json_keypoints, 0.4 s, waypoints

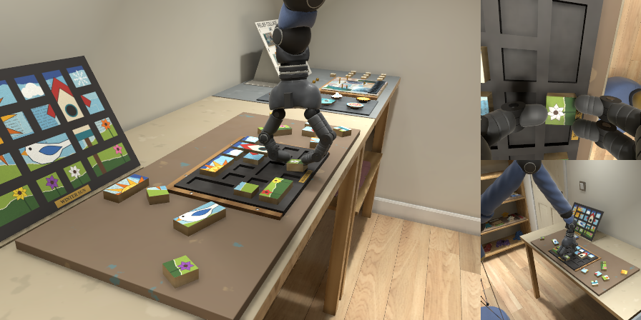R 395 -728 847, -9 16 -98, -87 46 15, 29, tips 0 -27 159, 15 25 160, -15 25 160. Base. Camera 594 104 1190, -8 -92 -38, -100 8 3
{"arm": {"points": [404.9, -747.5, 965.4, 416.0, -739.3, 843.7, 373.2, -716.5, 851.2], "thumb": [0.0, -26.7, 158.5], "index": [15.2, 25.0, 160.1], "middle": [-15.2, 24.9, 160.1]}, "base": [0.0, 0.0, 0.000]}

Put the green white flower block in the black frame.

{"arm": {"points": [400.2, -724.1, 961.3, 409.9, -732.0, 840.7, 379.9, -715.3, 842.1], "thumb": [0.0, -21.8, 156.3], "index": [15.2, 21.2, 158.8], "middle": [-15.2, 20.0, 158.1]}, "base": [0.0, 0.0, -0.001]}
